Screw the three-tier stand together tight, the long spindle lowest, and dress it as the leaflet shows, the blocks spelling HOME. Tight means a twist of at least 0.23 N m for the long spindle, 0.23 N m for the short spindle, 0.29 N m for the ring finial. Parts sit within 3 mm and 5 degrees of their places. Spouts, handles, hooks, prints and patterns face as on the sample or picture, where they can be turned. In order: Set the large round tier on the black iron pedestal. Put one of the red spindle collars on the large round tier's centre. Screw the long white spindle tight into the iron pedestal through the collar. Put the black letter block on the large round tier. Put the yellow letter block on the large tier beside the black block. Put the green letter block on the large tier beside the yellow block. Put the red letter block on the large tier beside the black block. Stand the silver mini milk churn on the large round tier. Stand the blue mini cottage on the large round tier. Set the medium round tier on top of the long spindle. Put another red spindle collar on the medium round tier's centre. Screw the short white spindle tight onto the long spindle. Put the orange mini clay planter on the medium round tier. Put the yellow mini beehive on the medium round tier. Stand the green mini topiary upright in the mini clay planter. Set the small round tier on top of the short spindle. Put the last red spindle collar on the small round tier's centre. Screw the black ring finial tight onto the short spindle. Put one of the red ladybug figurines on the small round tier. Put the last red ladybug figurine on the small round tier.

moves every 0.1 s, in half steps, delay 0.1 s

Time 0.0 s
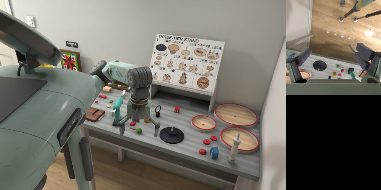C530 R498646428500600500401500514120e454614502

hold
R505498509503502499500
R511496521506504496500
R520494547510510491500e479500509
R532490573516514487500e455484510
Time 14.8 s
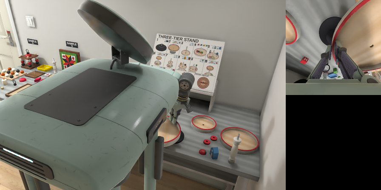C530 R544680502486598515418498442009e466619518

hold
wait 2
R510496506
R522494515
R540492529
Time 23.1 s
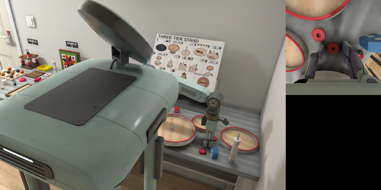C530 R588702486500600500483500401052e506626523

R500498500500500500478
hold
hold
hold
hold
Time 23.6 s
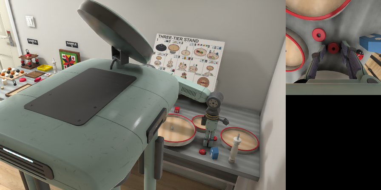C530 R588701486500600500483500401042e506626523

hold
hold
hold
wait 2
R500488500
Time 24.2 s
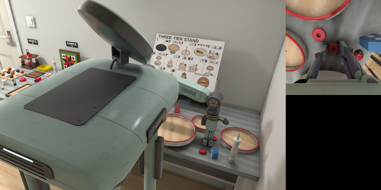C530 R588701486500600500483500401034e506626523

R500470500
R497448501500498500500
R490430505499494502500
R468424509499490502500
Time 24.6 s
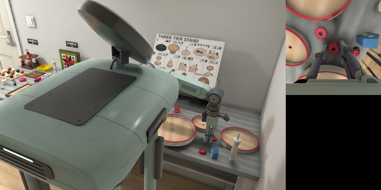C530 R587694486500600500484500401034e505624522

R447426516500488500500
R427440521500488500500e416482499
R416456527499486502500e411518508
R407480530497486501500e401532506
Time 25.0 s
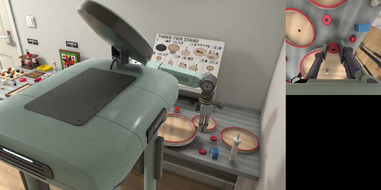C530 R576680490501600500492500400034e493617521

R405500529499486502500e396526498
R400512530499486502500
R405516529499488502500
R416516527499488502500
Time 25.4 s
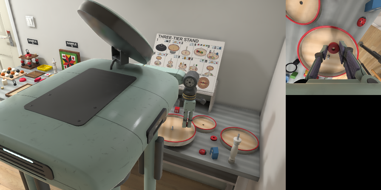C530 R556680496501600500502500400034e472622521

R432514521499490502500
R454514514
R471512508500496500500
R488508504
